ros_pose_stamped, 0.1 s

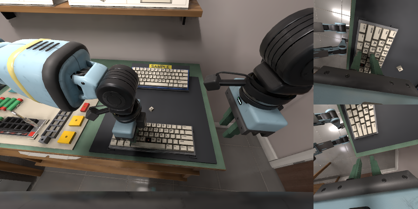R 356 -185 148, -1 0 -100, 100 -10 -1, 25. L 377 77 55, -5 1 -100, 99 -10 -5, 25. Base. Head 0 51. Camera 214 0 424, 62 0 -78, 0 -100 0
right_pose: {position: {x: 0.3555, y: -0.1850, z: 0.1483}, orientation: {x: -0.741, y: -0.672, z: 0.005, w: 0.003}}
right_gripper: {position: 0.0253}
left_pose: {position: {x: 0.3769, y: 0.0773, z: 0.0555}, orientation: {x: -0.741, y: -0.671, z: 0.015, w: 0.019}}
left_gripper: {position: 0.0253}
base: {forward: 0.0000, left: 0.0000, turn_left: 0.000}
head: {pan: 0.001, tilt: 0.898}

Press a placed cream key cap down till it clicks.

right_pose: {position: {x: 0.3556, y: -0.1849, z: 0.1482}, orientation: {x: -0.741, y: -0.672, z: 0.005, w: 0.003}}
left_pose: {position: {x: 0.3712, y: 0.0783, z: 0.0475}, orientation: {x: -0.741, y: -0.670, z: 0.024, w: 0.025}}
